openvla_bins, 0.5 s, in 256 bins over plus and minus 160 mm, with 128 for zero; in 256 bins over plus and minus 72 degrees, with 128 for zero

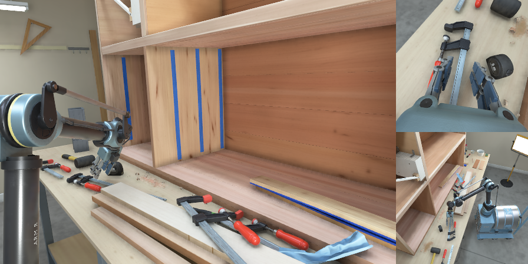R -435 172 1285, -47 73 50, 55 -19 81, 51. Camera 436, -4 -98 -20

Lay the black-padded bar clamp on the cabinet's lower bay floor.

126 149 134 128 128 128 72
